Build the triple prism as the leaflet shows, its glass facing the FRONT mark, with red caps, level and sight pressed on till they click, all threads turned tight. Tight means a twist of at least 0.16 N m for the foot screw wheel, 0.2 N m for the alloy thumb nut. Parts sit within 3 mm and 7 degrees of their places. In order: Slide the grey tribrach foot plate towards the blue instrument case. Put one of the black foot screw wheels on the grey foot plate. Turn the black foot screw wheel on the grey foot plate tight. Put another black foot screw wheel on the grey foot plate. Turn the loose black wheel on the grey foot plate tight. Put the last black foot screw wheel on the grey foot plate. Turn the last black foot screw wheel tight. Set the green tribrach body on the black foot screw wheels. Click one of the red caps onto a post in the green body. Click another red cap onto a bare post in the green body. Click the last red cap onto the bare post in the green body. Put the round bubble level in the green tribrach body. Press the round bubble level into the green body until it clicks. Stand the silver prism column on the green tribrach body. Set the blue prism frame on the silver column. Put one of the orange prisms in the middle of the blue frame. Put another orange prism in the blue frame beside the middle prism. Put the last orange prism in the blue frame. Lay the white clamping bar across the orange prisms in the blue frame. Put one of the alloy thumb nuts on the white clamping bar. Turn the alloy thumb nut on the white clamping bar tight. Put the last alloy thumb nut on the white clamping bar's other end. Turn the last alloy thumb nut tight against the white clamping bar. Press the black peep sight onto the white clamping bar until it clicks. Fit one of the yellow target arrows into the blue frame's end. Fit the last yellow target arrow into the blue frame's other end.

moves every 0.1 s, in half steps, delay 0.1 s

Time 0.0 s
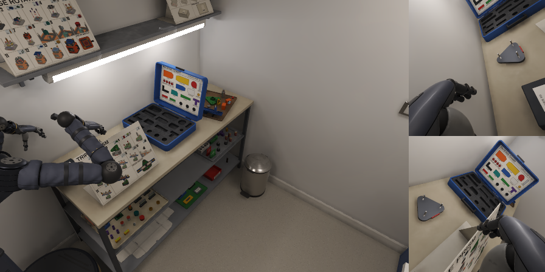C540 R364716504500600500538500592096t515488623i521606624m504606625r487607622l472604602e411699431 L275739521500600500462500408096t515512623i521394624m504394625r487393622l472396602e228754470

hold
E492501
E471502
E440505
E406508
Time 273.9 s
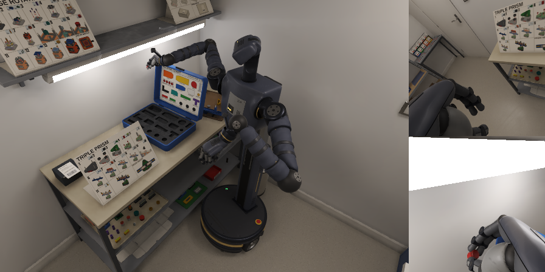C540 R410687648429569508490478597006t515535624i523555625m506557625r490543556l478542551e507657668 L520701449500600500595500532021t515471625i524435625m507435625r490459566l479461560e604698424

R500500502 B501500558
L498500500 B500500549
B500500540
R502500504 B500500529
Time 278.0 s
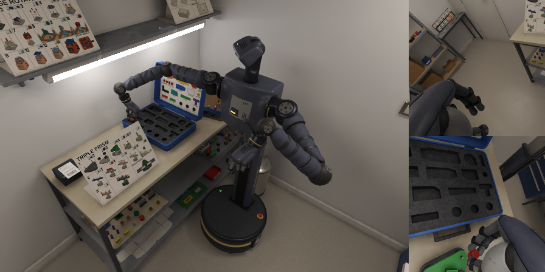C540 R391748590467594492594533501006t515536623i524556625m505557625r490543556l478542551e450677625 L543701441500600500586500551021t515471625i524435625m507435625r490459566l479461560e627698431

R497542470484566480500t502522491i497488495m500489495
R497544472486568481500
R496546478488568479500t502521492i497489495
R496548482488568479500m500490495
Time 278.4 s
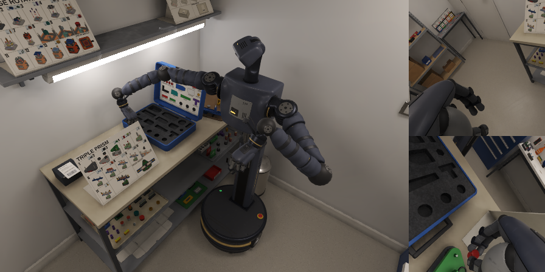C540 R391758583481598496584514447006t515536623i523555625m506557625r490543556l478542551e447683618 L543701441500600500586500551021t515471625i524435625m507435625r490459566l479461560e627698431

R495550485488570479500t502520492i498490496
R495552491490570479500t502519492m499491495
R494550495492566479500t502519493m499491496e499518492
R496540500494554481500t502518493i498491496
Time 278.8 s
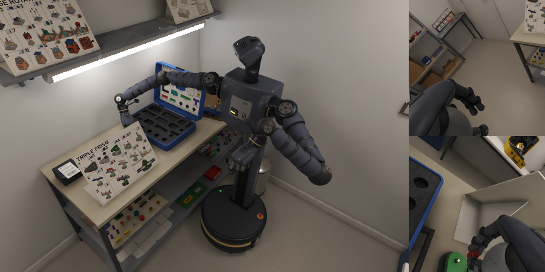C540 R390768580493600495552500415006t515536624i523555625m506557625r490543556l478542551e446688616 L543701441500600500586500551021t515471625i524435625m507435625r490459566l479461560e627698431

R498526500495538487500t502519493i498490496
R500514500497518494500t502515494i499492496m500492496
Rt501512496i499493498m500493497
hold
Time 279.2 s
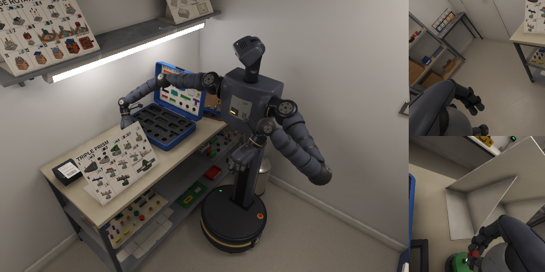C540 R390774580502600492525492403006t515536623i523556625m506557625r490543556l478542551e446690615 L543701441500600500586500551021t515471625i524435625m507435625r490459566l479461560e627698431

Rt501514495i498492497
hold
R500508500502500502500
R498518500i499493497
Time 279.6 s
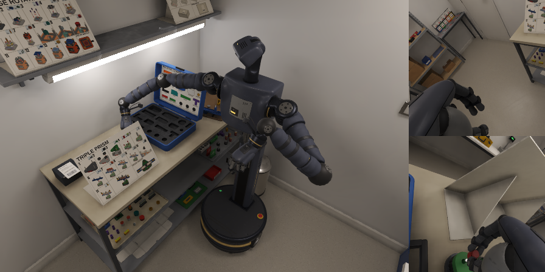C540 R390775580502600492525492403006t515535623i523555625m506557625r490543556l478542551e446690615 L543701441500600500586500551021t515471625i524435625m507435625r490459566l479461560e627698431

R498522500500500502500
R498520500500500502500t502515495m500492496
R498514498
R500512500
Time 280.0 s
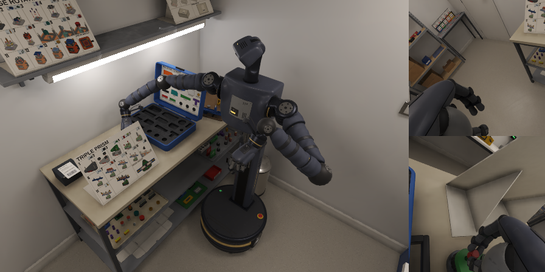C540 R389779580501600493525493403006t515535624i524555625m507557625r490543556l478542551e446693613 L543701441500600500586500551021t515471625i524435625m507435625r490459566l479461560e627698431

R500514500
R500516500
R502518500t502518494i498491497m499491496
R502516500t503520492i497490496m499490495
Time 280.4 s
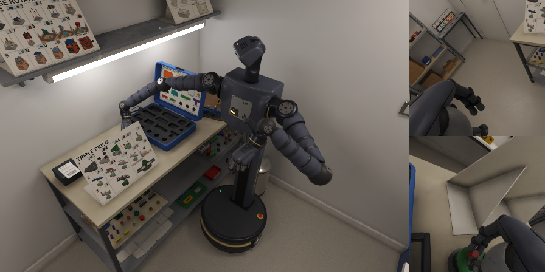C540 R389781580500600493525493403006t515535624i524555625m507557625r490543556l478542551e446695611 L543701441500600500586500551021t515471625i524435625m507435625r490459566l479461560e627698431

R502514500t503523491i497489496m499489495
R502516502
Rt503522491m499489495
hold
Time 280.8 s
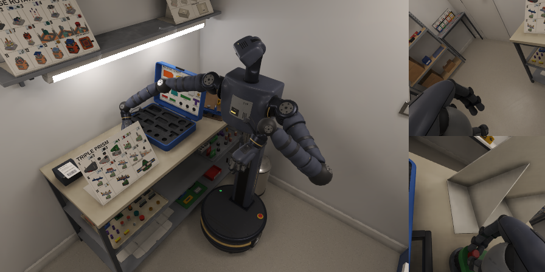C540 R389783580500600492525492403006t515536623i523555625m506557625r490543556l478542551e446697609 L544701440500600500586500551021t515471625i524435625m507435625r490459566l479461560e627698431

R502508500
R502502500
R502498500t504520492
R502494500
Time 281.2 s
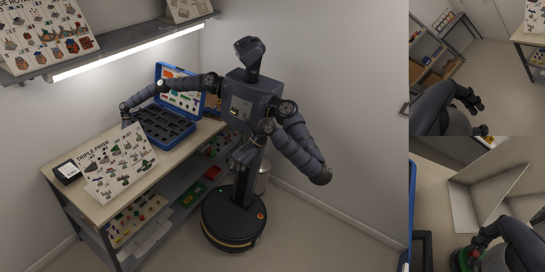C540 R389783580500600493525493403005t515536623i523555625m506558625r490543556l478542551e446697610 L543701441500600500586500551021t515471625i524435625m507435625r490459566l479461560e627698431

R502494500
R502494500t503519493i498490496m499489495
hold
Rt503518493m500490495
Rt502514495i498493497m500493496
Rt501505499i499498499m500497499
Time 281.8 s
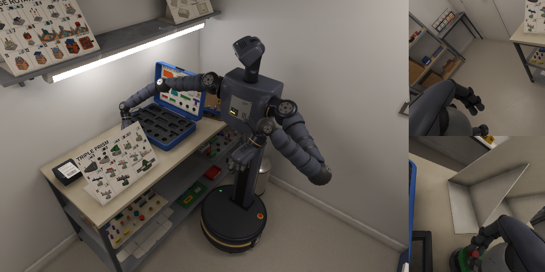C540 R389782580501600493525493403006t515536624i524555625m506558625r490543556l478542551e446696611 L543701441501600500586499551021t515471625i524435625m507435625r490459566l479461560e627698431

Rt500499500i500501500m499501500
Rt500498500i500502500m500502500
Rt500497500i500503500m500503500
Rt500496500i500504500m500504500
Rt500494500i500509500m500507500r500498504l500499504
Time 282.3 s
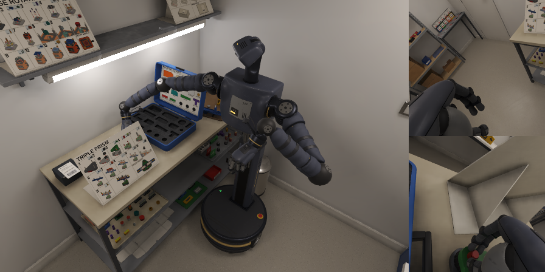C540 R389782580500600493525493403012t515532624i524558625m506561625r490543556l478542551e446695611 L543701441500600500586500551021t515471625i524435625m507435625r490459566l479461560e627698431

Rt500496500i500507500r500499504l500499503
Rm501503500r500498507l501498506
Rl500499503
R500500500r500500504
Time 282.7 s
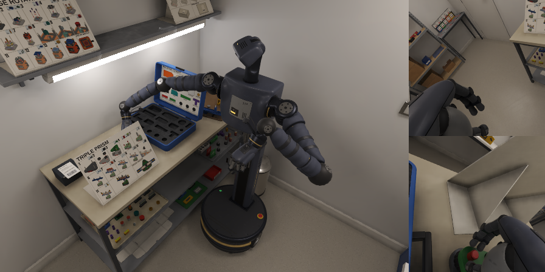C540 R389782580500600493525493403023t515528624i524566625m506567625r490541561l479540555e446695611 L543701441500600500586500551021t515471625i524435625m507435625r490459566l479461560e627698431

Rr500500502l500500502
Rr500500502
hold
R500496500r500500502l501500502
R500484500
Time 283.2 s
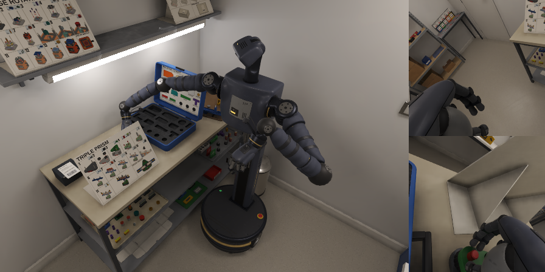C540 R389782580500600493525493403024t515528624i524566625m506566625r490541565l478539558e446695611 L543701441500600500586500551021t515471625i524435625m507435625r490459566l479461560e627698431

R500468500500498502500
R504452502499488506500
R508440505499474512500t500497500i500503500m500503500
R513426507498460520500
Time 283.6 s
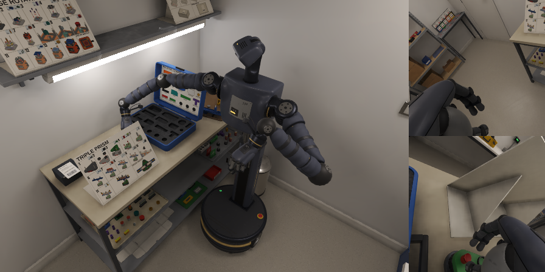C540 R390772580496600492534494406025t514527624i524567625m506567625r490541566l479539560e447688617 L543701441501600500586500551021t515471625i524435625m507435625r490459566l479461560e627698431

R519416512498452522500
R525416516500450522500
R528422517502450520500
R532424519506448521500
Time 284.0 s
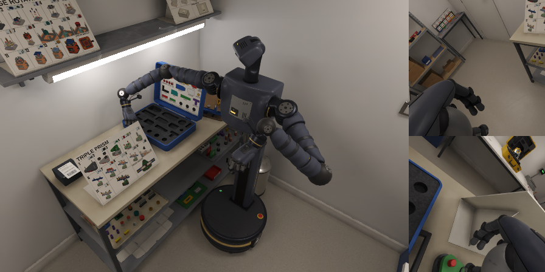C540 R394755583483598489566503425029t514525624i524569625m506569625r490541566l479539560e452678627 L543701441501600500586500551021t515471625i524435625m507435625r490459566l479461560e627698431

R534422521510446523500
R534422519512446525500
R532426517514448525500
R529434515514452523500
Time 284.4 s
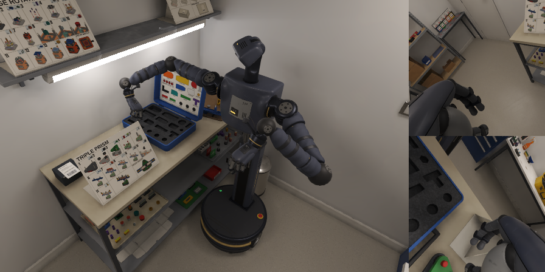C540 R401738587469594487587523457030t514525624i524569625m506569625r490541566l479539560e459670636 L543701441501600500586499551021t515471625i524435625m507435625r490459566l479461560e627698431

R523440512514458521500e526488525
R519446510512466519500
R515448508512470519500
R515444508512470521500
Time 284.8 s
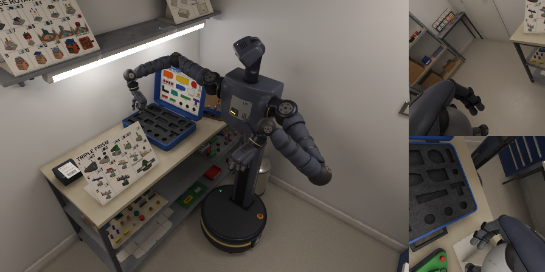C540 R405726590458590486590540485030t514525624i524569625m506569625r490541566l479539560e465667641 L543701441501600500586499551021t515471625i524435625m507435625r490459566l479461560e627698431

R517438508512470525500
R517434508511472527500
R515432510511474529500
R517416512515472536500e540488526
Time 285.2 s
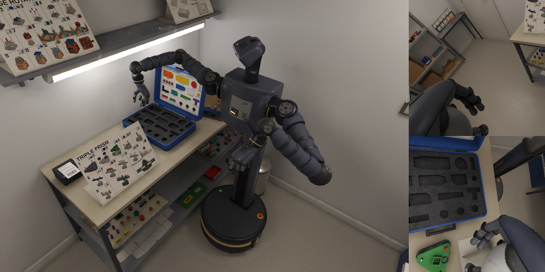C540 R407712591444581483581558508030t514525624i524569625m506569625r490541566l479539560e472663646 L543701441500600500586500551021t515471625i524435625m507435625r490459566l479461560e627698431

R521400516516470544500e551488531
R525394516517472548500e555490532
R527398517517476548500e554492527
R523422514512482537500
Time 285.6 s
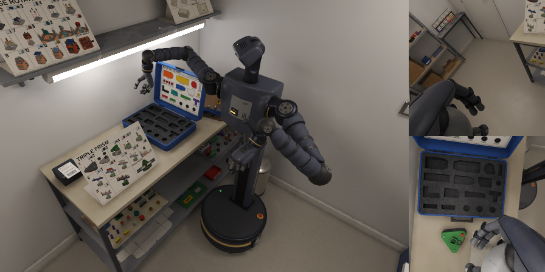C540 R412689595423560478553579531030t514525624i524569625m506569625r490541566l479539560e483661652 L543701441501600500586499551021t515471625i524435625m507435625r490459566l479461560e627698431

R515450510508490525500
R504476504505496513500
hold
hold
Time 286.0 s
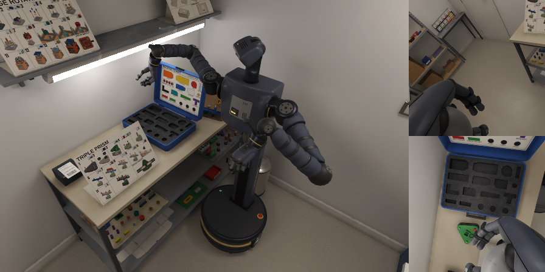C540 R413682596418552477542583536030t514525624i524569625m506569625r490541566l479539560e487660654 L543701441500600500586500551021t515471625i524435625m507435625r490459566l479461560e627698431

hold
hold
B500500496
B500500488
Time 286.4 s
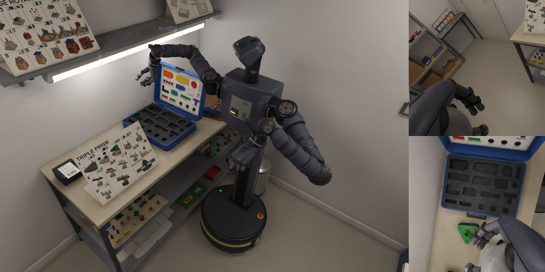C540 R413682596418552477542583536030t514525624i524569625m506569625r490541566l479539560e487660654 L543701441500600500586500551021t515471625i524435625m507435625r490459566l479461560e627698431

R500500500 B500500479
R500500502 L498500502 B500500471
R500500504 B500500463
B500500455
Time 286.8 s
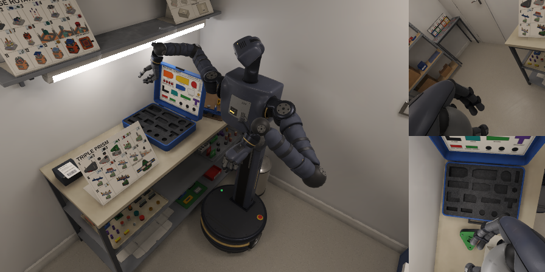C540 R417682609416552484545583533030t514525624i524569625m506569625r490541566l479539560e496660661 L533701443500600500590500543021t515471625i524435625m507435625r490459566l479461560e616698427

B500500448
R502500502 L498500500 B500500441
B500500435
B500500431
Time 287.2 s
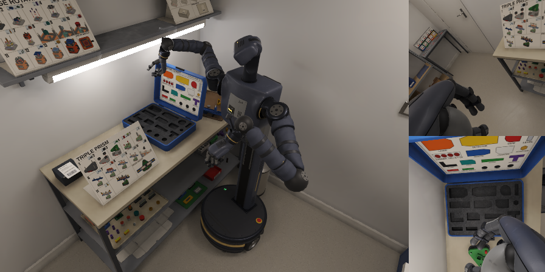C540 R429682635415552499550583524030t514525624i524569625m506569625r490541566l479539560e515660673 L514701452500600500596500527021t515471625i524435625m507435625r490459566l479461560e593699422

L500498502 B500500427
B500500422
B500500419
R501500502 B500500417
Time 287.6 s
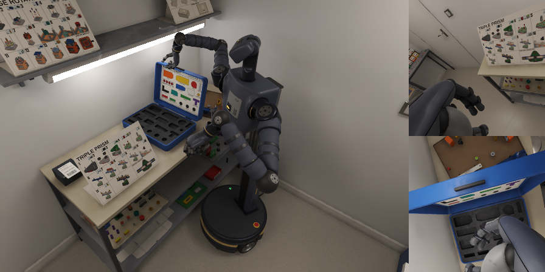C540 R447682663416552515554583514030t514525624i524569625m506569625r490541566l479539560e535660681 L495701466501600500600499508021t515471625i524435625m507435625r490459566l479461560e570698420

B500500416
B500500416
B500500417
B500500418
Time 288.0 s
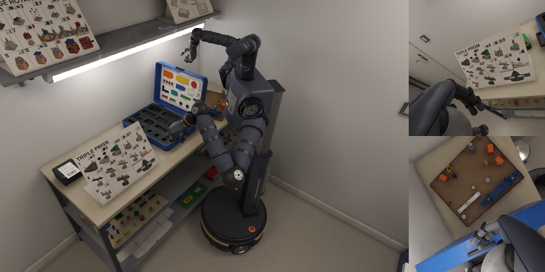C540 R481682694423552538556583498030t514525624i524569625m506569625r490541566l479539560e575660687 L473701491501600500598499480021t515471625i524435625m507435625r490459566l479461560e528698428

B500500420
B500500424
B500500428
B500500433
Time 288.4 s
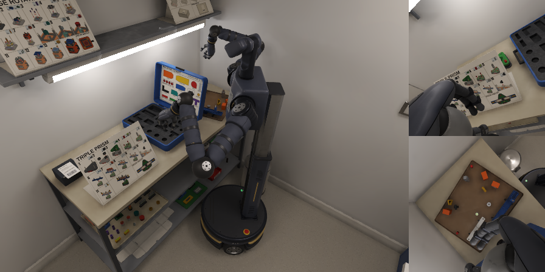C540 R511682710433552553554583487030t514525624i524569625m506569625r490541566l479539560e598660684 L462701513500600500592499460021t515471625i524435625m507435625r490459566l479461560e506698438

B500500438
B500500445
R500498497 B500500452
B500500459
